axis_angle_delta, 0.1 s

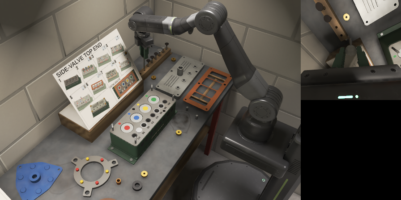R 705 -16 212, 0 0 -100, -92 40 0, 28. Base. Camera -27 995 1149, 39 -58 -71, -82 -57 0

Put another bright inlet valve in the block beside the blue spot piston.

position: -3.0 4.4 1.0; rotation: 0.54 0.84 0.08 0.3; gripper: 1.8
base: 0.0 0.0 0.0
